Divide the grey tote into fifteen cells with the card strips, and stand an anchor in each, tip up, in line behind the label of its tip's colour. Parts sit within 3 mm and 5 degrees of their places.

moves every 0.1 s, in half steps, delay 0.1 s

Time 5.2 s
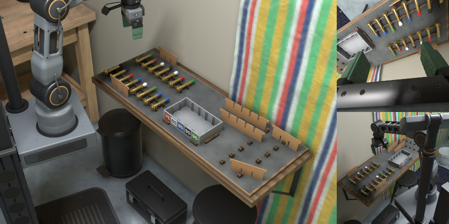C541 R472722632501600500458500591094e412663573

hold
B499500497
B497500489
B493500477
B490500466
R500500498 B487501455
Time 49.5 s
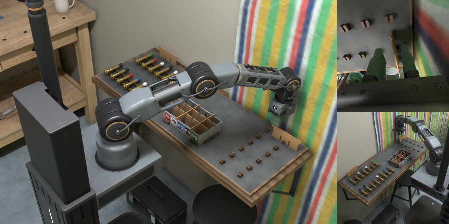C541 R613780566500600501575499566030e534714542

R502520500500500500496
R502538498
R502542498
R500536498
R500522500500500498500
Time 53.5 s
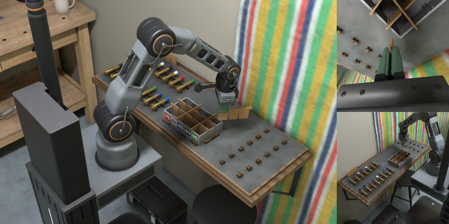C541 R556771570501600501481499598002e494671538

R430500505500462500500
R430500505500462500500
R430500505500464502500
R430502506500464502500
R436502506500466500500
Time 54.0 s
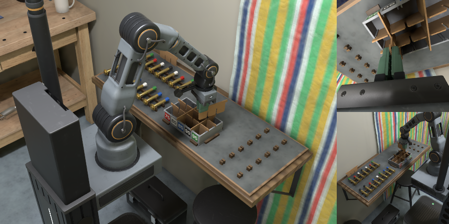C541 R536771571501600501448500585002e482666535

R447500503500472500500
R469500501500484502500
R492500501500494502500
hold
hold
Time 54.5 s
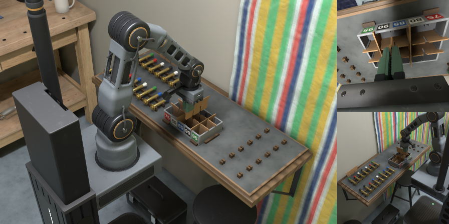C541 R527771572500600501434500575002e478665533

R500508500
R500518500
R500530500
R500538500
R500550500
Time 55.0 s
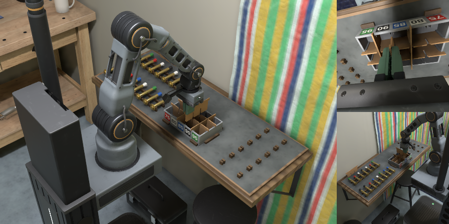C541 R527776572500600501434500575002e482666536

R500558500
R500550500
R500534500
R498516500
hold
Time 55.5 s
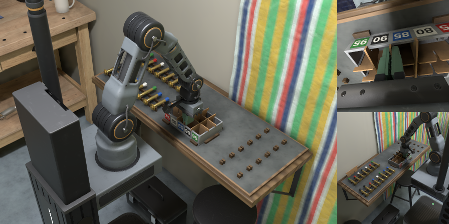C541 R527788572500600501434500575002e489670542

hold
R500500500500500500510
hold
hold
hold
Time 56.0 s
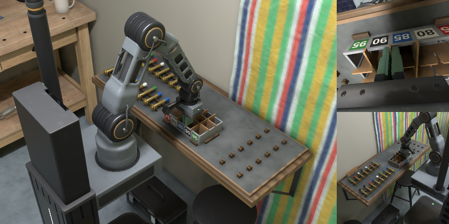C541 R527788572500600501434500575006e489670542

R500492500
R496460499
R488426498
R476416496500502500500
R470428495498504502500
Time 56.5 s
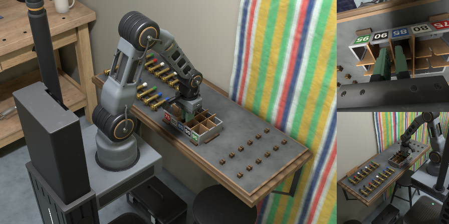C541 R525777572501600501434500575012e479665534

R478458496498504502500
hold
R500500500
hold
hold
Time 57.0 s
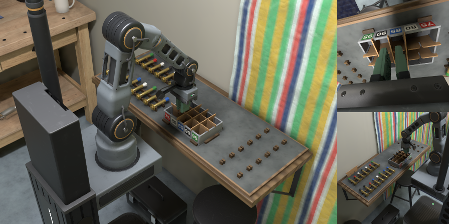C541 R522770571500600500436500576012e474664531

B499500495
B497500487
B495500477
B493500468
B491500459
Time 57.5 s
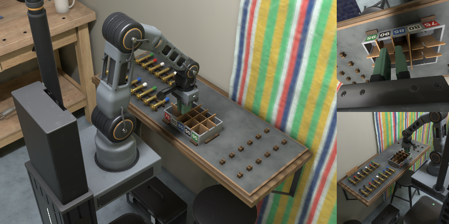C541 R523770567500600500439500579012e474664528

R500500498 B489501451
B487501443
B485501438
B484501434
B483501428
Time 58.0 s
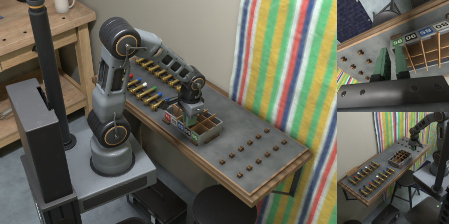C541 R527770547500600500457500590012e471664519

B483501425
R502500498 B482501421
B481501419
B481502418
B481502418
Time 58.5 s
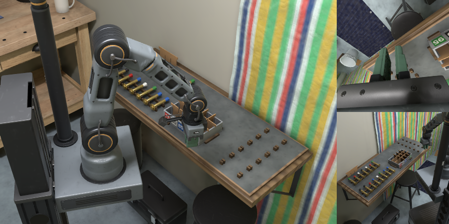C541 R526770518500600500485500599012e464664507

B482502422
B483502425
B483501428
R500500502 B484501431
B486501437
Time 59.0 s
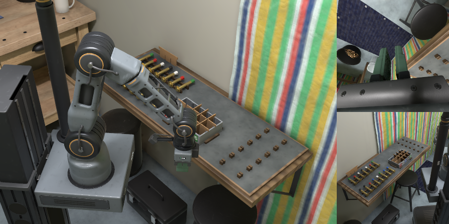C541 R517770491500600500514500599012e454664499

B487501444
B489501452
B491501460
R502500500 B492501467
B494501476
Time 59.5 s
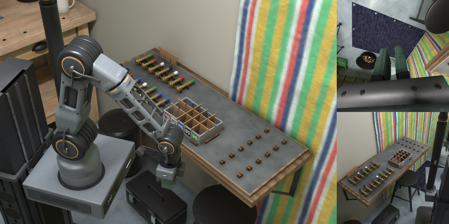C541 R506770475500600500533500594012e447664495

B497501485
R502500502 B498501495
B490501506
B476500520
B461499534
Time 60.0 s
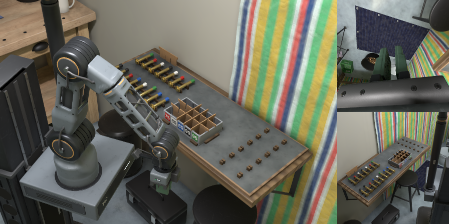C541 R502770474500600500536500593012e442664497

B452498544
B451498542
B457498537
B470499526
B486500513
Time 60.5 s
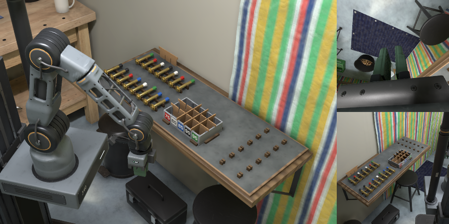C541 R483770492500600500524500597012e423664506

B497500508
B501500513
B501500525
B500500539
B500500549
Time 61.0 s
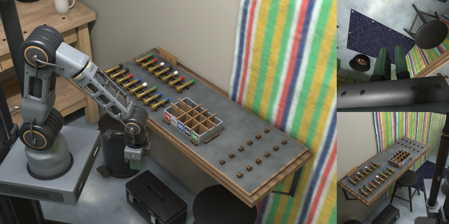C541 R482770500500600500516500599012e420664510

B500500558
R500500502 B500500565
B500500571
B500500575
B500500578
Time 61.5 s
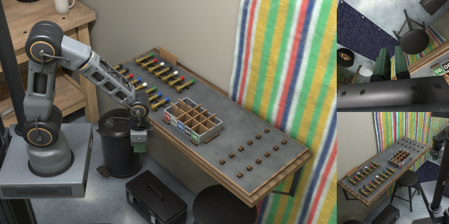C541 R483770522500600500492500600012e421664518

B499500578
B499500577
B500500573
B500500568
B500500560
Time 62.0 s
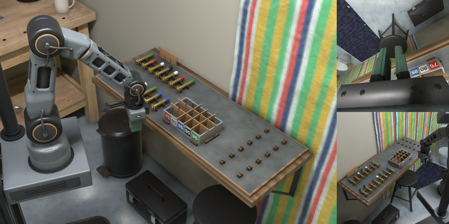C541 R477770548500600500464500593012e418664526

B500500550
B500500541
B499500530
R500500498 B499500518
B501500507
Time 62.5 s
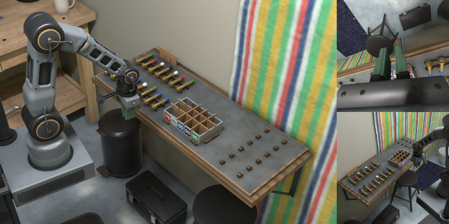C541 R470770561500600500450500587012e416664529

R502500498 B510500507
B524500515
B538501525
B549501531
B555501535
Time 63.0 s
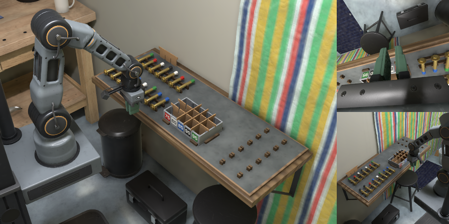C541 R477770573500600500444500583012e428664539

B557502537
R500500502 B553502536
B544501528
B531500519
B517500511
